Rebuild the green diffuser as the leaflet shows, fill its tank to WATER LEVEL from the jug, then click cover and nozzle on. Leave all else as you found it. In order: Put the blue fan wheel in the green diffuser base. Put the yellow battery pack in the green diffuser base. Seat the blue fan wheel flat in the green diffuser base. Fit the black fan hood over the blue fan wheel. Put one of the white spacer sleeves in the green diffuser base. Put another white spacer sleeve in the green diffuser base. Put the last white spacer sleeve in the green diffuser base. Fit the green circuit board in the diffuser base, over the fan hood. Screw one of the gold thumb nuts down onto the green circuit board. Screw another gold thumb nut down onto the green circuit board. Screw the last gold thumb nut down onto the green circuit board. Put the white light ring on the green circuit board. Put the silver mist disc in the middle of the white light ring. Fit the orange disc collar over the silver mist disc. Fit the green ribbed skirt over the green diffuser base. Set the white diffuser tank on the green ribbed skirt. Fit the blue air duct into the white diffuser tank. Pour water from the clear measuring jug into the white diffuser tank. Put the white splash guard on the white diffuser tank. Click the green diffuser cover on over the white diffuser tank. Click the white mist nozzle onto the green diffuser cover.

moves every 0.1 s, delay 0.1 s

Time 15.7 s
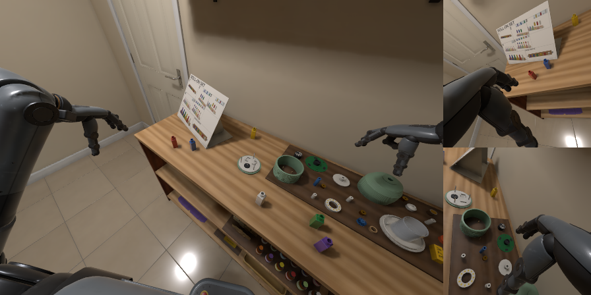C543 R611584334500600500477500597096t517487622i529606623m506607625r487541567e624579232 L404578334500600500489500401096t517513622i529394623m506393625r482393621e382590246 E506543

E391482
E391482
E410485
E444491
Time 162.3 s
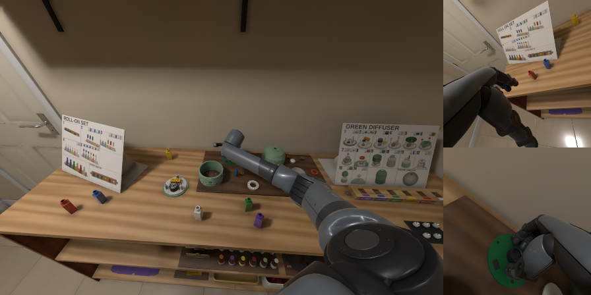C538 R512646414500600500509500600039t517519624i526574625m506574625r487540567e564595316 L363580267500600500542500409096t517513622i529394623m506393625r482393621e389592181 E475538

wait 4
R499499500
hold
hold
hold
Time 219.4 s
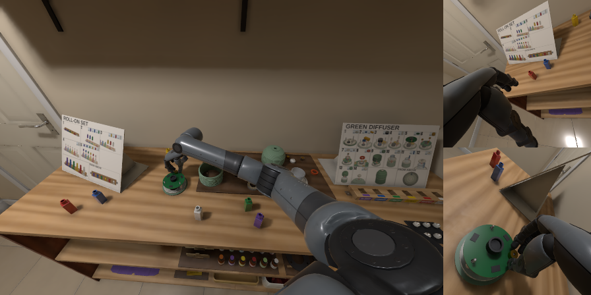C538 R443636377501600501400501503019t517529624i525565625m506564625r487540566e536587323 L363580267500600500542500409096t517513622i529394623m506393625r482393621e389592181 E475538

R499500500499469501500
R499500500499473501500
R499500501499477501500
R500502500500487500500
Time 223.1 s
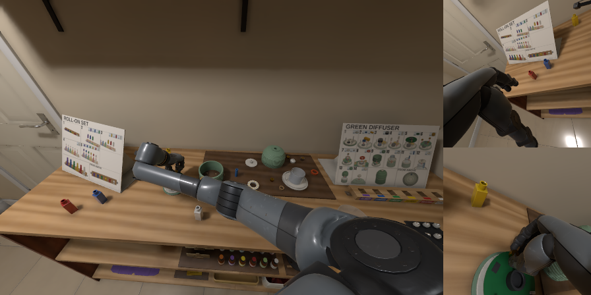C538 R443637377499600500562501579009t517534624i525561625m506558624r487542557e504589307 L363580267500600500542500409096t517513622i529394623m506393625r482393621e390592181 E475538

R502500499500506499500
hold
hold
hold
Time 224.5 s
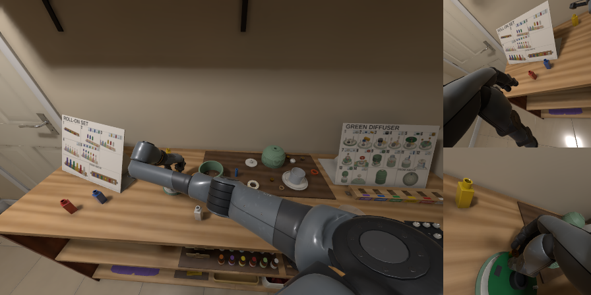C538 R443637377500600500566500575018t516530624i525566625m506563624r487542557e502587307 L363580267500600500542500409096t517513622i529394623m506393625r482393621e389592181 E475538

Ri500499500r500499505
Rr500499506
R500499500r500499505
R500497500500491500500
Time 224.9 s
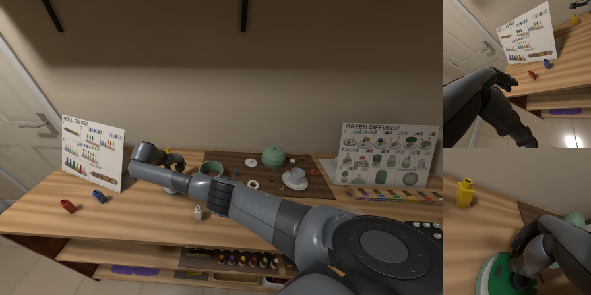C538 R443637377500600500566500575019t516529624i525565625m506564625r487541562e502587307 L363580267500600500542500409096t517513622i529394623m506393625r482393621e389592181 E475538

R500494500500471500500r500500502
R501493500500457501500
R501495500499451501500e550525509
R501499500499449500500e545519505
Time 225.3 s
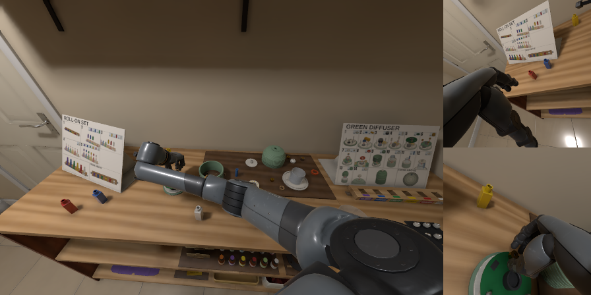C538 R443635377500600500524500597019t516529624i525565625m506564625r487540566e521597312 L363580267500600500542500409096t517513622i529394623m506393625r482393621e389592181 E475538

R500502500500449501500
R499503500500449501500
R500502500499449501500
R501500501499449501500
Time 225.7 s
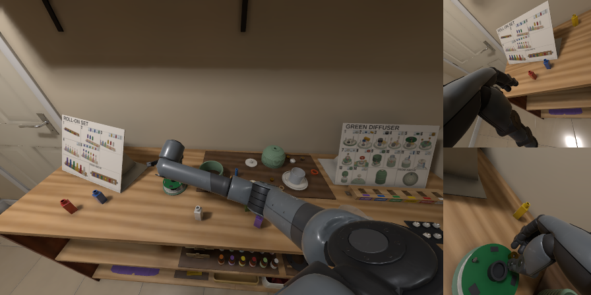C538 R443635377501600500457500590019t516529624i525565625m506564625r487540566e534600314 L363580267500600500542500409096t517513622i529394623m506393625r482393621e390592181 E475538

R501500501499449501500
R501499502499450502500
R500498502499451502500
R500498502499454501500
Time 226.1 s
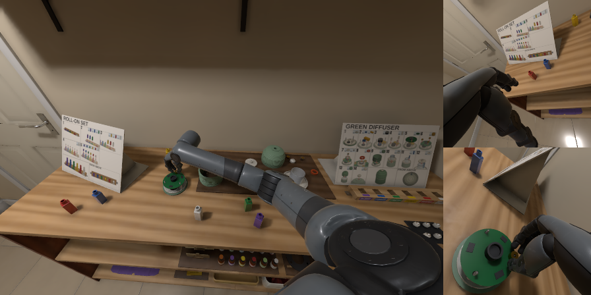C538 R443636377501600500403501526019t516529624i525565625m506564625r487540566e538590321 L363580267500600500542500409096t517513622i529394623m506393625r482393621e389592181 E475538

R499499501499462501500
R499500500499471501500
R499500501499474500500
R500501500499478500500
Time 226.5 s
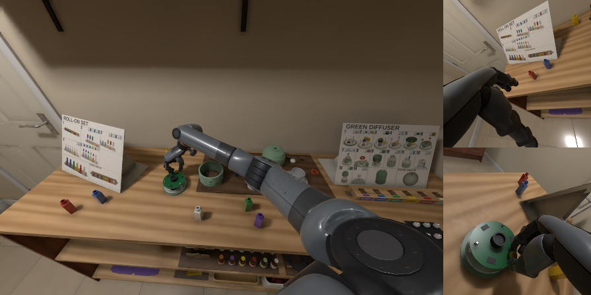C538 R443636377500600500404500472019t516529624i525565625m506564625r487540566e523580323 L363580267500600500542500409096t517513622i529394623m506393625r482393621e389592181 E475538

R500502499500488500500
R500503500500497500500
hold
R501500500
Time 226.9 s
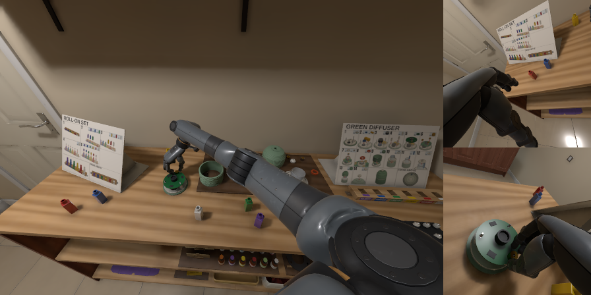C538 R443637377500600499409500458019t516529624i525565625m506564625r487540566e516575322 L363580267500600500542500409096t517513622i529394623m506393625r482393621e390592181 E475538

hold
hold
R501500500
R502500500
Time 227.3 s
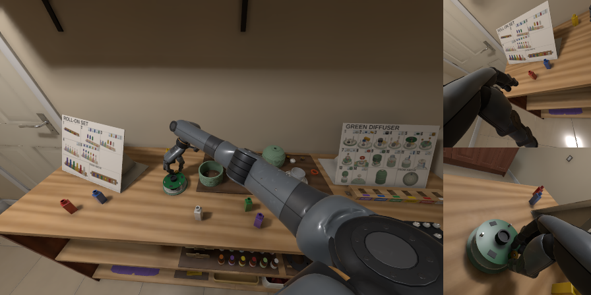C538 R443637377500600500409500458019t516529624i525565625m506564625r487540566e517576322 L363580267500600500542500409096t517513622i529394623m506393625r482393621e389592181 E475538

R503500501
hold
R500499500
hold
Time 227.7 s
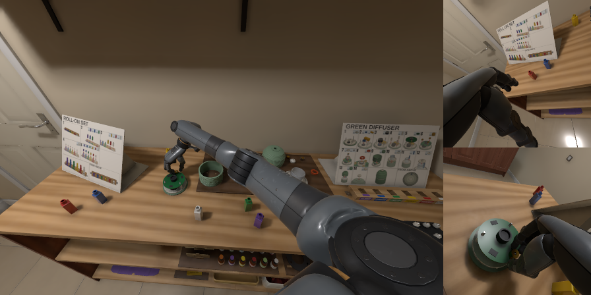C538 R444637378500600500409500458019t516529624i525565625m506564625r487540566e517576322 L363580267500600500542500409096t517513622i529394623m506393625r482393621e389592181 E475538

Rt500504500i500496500m500497500
Rt500506500i499494500m500495500
Rt500506500i499494500m500495500
Ri500498500m500495500
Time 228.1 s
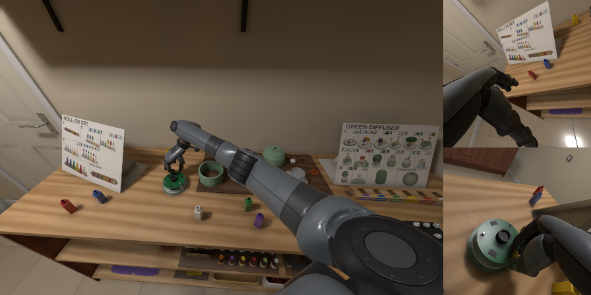C538 R444637377500600500409500458013t516532624i525562625m506561625r487540566e518576322 L363580267500600500542500409096t517513622i529394623m506393625r482393621e389592181 E475538

Rt501500499i500499499m500495500
Rt501509498i499493498m500497499
Rt502516495i499489497m500495497r500500497
Rt502517495
Ri499489497m500495497r500500497
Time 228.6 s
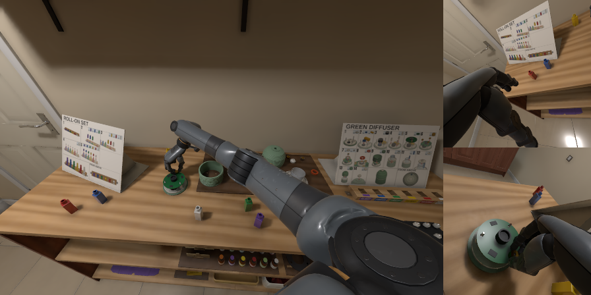C538 R444637377500600500409500458009t516534624i525561625m506558624r487540565e518576322 L363580267500600500542500409096t517513622i529394623m506393625r482393621e389592181 E475538

R500502500r500500497
R500503500500502500500r500500497
R500504500500511500500t503516495i499489496r500500497
R500505500500521500500t503518494i499488496m500494498r500500497
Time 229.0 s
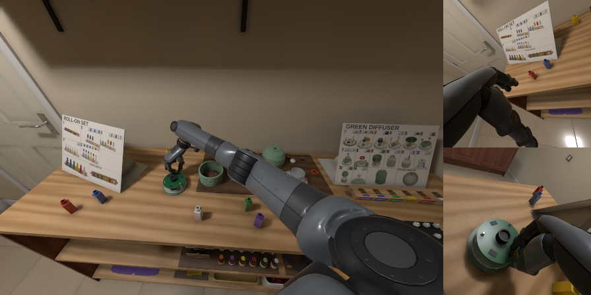C538 R444637378500600500408500461009t516534624i525560626m506557624r487540561e522579323 L363580268500600500542500409096t517513622i529394623m506393625r482393621e390592181 E475538

R501506499500525500500t504521493i499487496m500494498
R501507499500528499500t504521492i499487495m500494497r500501498
R500508499500536499500m500493497r500501498e529529490
R500508498500545499500e525532485
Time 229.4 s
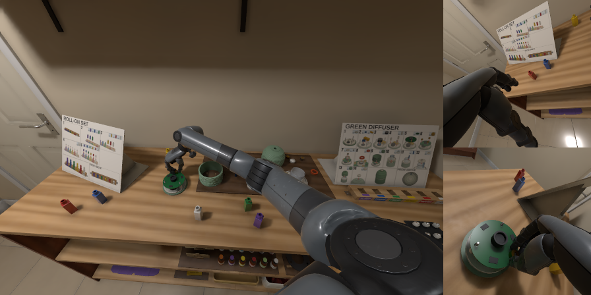C538 R443637378500600500400500494008t515534624i525560626m506557624r487541558e532587323 L363580268500600500542500409096t517513622i529394623m506393625r482393621e389592181 E475538

R501508498500550500500e516530483
R500508498500551500500t507521493r500502499
R500508498500552499500
R499508499500551499500
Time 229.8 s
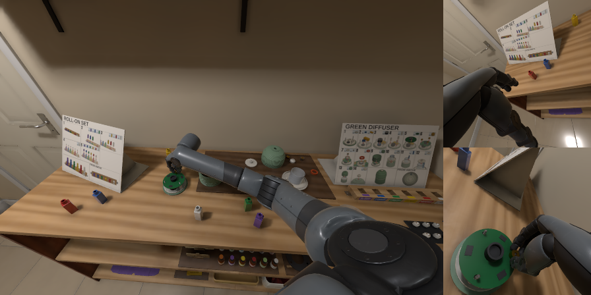C538 R443637378500600500421500561008t514534623i525559625m506558624r487542557e539599316 L363580268500600500542500409096t517513622i529394623m506393625r482393621e389592181 E475538

R500507499500533499500
hold
R501507500
R501507500500501500500
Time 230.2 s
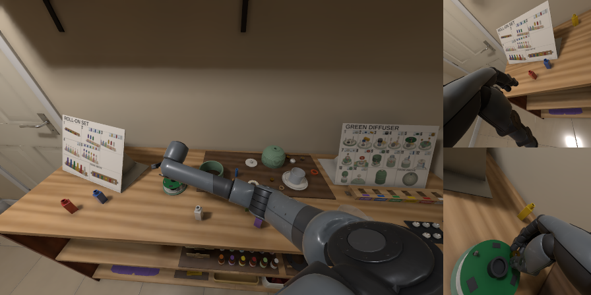C538 R443637377500600500459500591008t514534623i524558624m506559624r486543556e533602312 L363580268500600500542500409096t517513622i529394623m506393625r482393621e390592181 E475538

Rt508521493i499490497m500491496
hold
R501507500499502499500
R501507500499513499500
